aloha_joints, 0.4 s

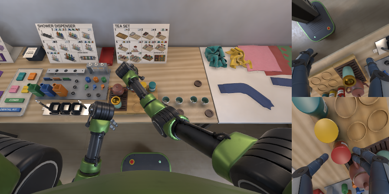R joints -35 32 61 -34 -72 -118, 616 85 909, 0 0 -100, -93 37 0, 59, tips 0 -39 146, 12 38 147, -12 37 146. L joints -13 -22 136 -37 -95 -122, 341 232 966, 0 0 -100, 57 82 0, 126, tips 0 75 145, 12 -74 146, -12 -74 146. Torso joints 707. Base. Head 0 62. Camera 98 2 1694, 47 0 -88, 0 -100 0
[-0.219, -0.382, 2.366, -0.645, -1.657, -2.124, 1.00, 0.000, 0.075, 0.145, 0.012, -0.074, 0.146, -0.012, -0.074, 0.146, -0.615, 0.557, 1.072, -0.601, -1.264, -2.067, 0.47, 0.000, -0.039, 0.146, 0.012, 0.038, 0.147, -0.012, 0.037, 0.146, 0.707, 0.000, 0.000, 0.000, -0.001, 1.082]

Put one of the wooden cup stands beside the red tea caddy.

[-0.220, -0.382, 2.367, -0.646, -1.657, -2.123, 1.00, 0.000, 0.076, 0.145, 0.012, -0.074, 0.147, -0.012, -0.074, 0.147, -0.563, 0.395, 1.473, -0.598, -1.490, -2.153, 0.47, 0.000, -0.039, 0.146, 0.012, 0.038, 0.147, -0.012, 0.037, 0.146, 0.707, 0.000, 0.000, 0.000, -0.002, 1.081]
